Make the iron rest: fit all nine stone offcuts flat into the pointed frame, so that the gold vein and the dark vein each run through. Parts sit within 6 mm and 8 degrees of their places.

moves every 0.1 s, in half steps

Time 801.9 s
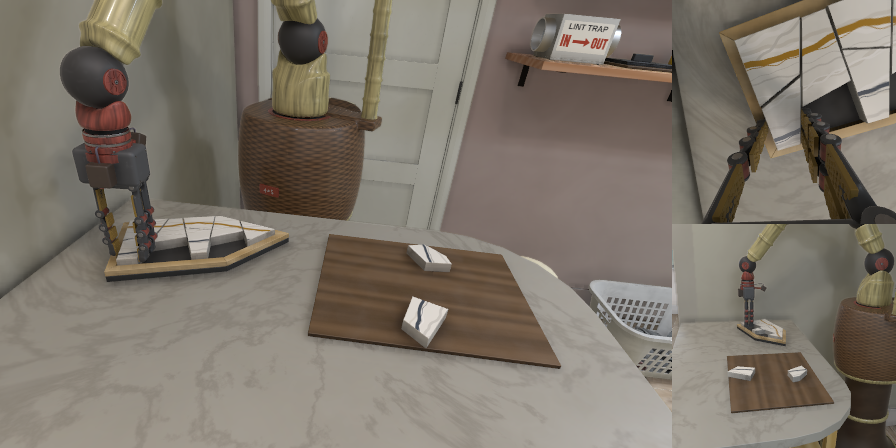C529 R418596395500600499600500500042e448450461

hold
hold
hold
R499496504
hold
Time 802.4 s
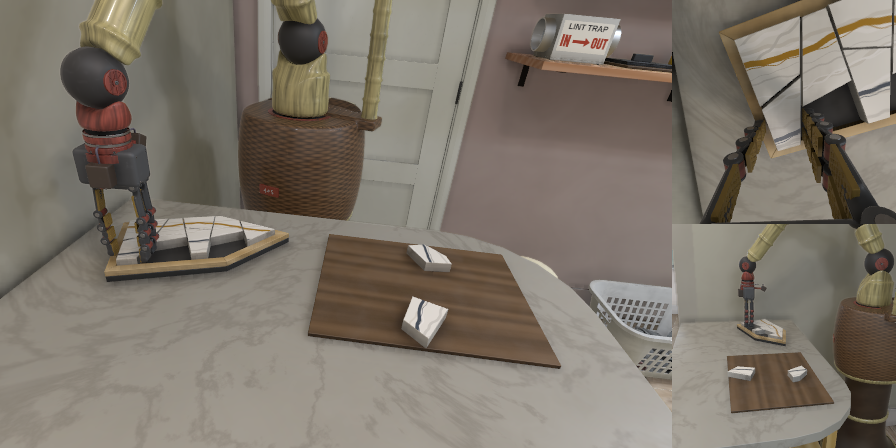C529 R418596395500600499600500500048e448450461

hold
hold
R500490502
R500482502500500502500
R498468502
R502460502500500500517
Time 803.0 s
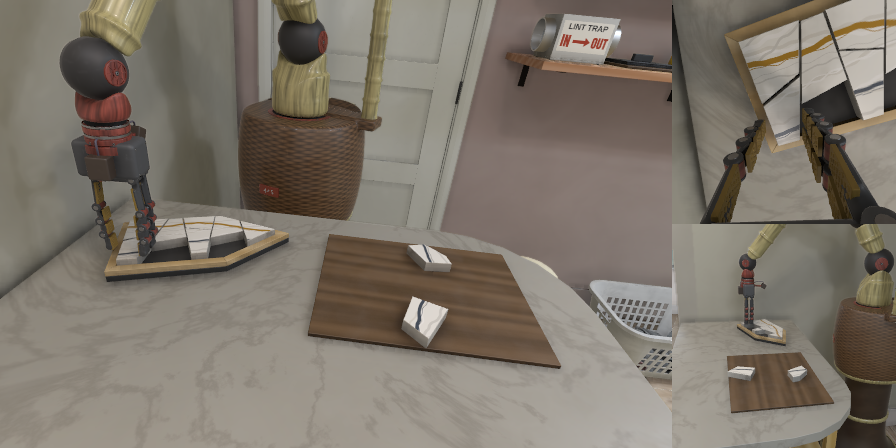C529 R418591395499600499600501500048e449448462

R515464504500496500500
R534476508500492500500
R565478511500490500500
R593474512500488500500
R606474514500486500500
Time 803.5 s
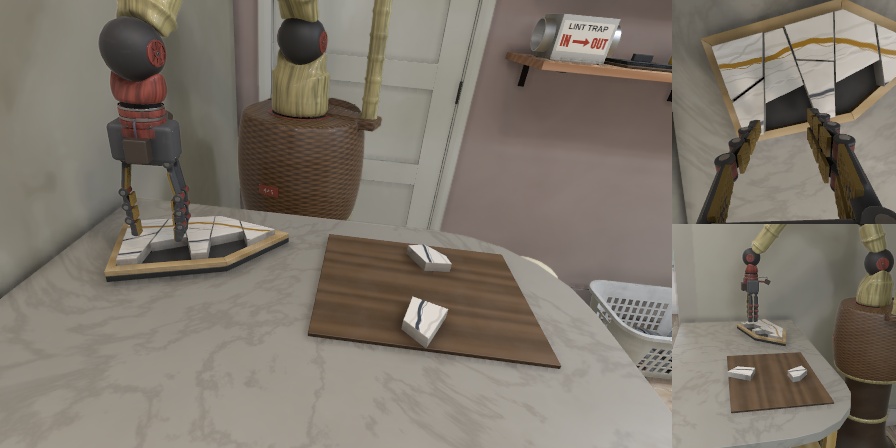C529 R434585397499600499600501509065e457441466

R608480516502486498500
R606486516502486498500
R604488515500486498500
R606490514500486498500
R608492516500486498500
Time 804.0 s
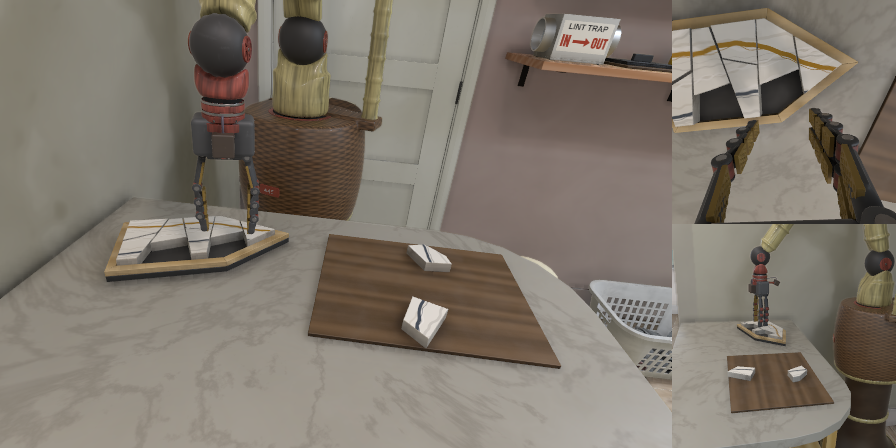C529 R463582400499600499598501522065e472435470

R608494516500486498500
R606494514500486498500
R606496514502486498500
R606498514502486498500
R608500514500486498500
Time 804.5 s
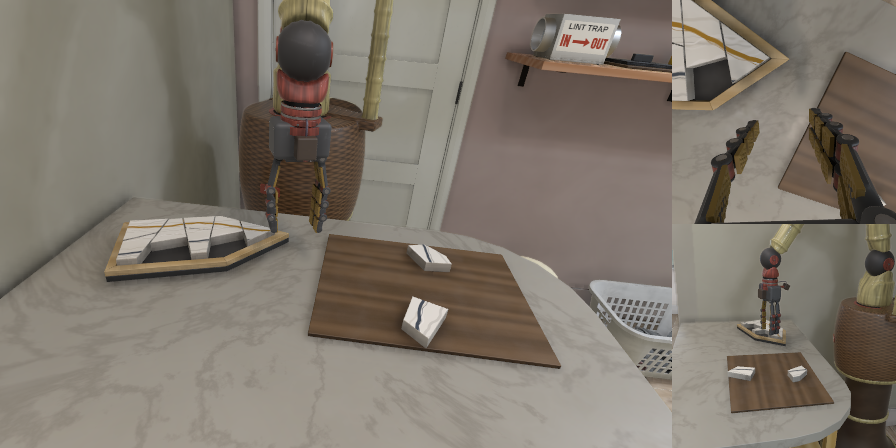C529 R493582403499600499594501534065e486433472

R608500516500486498500
R608502516500486498500
R606504514500486498500
R606504514502486498500
R606506514502486498500
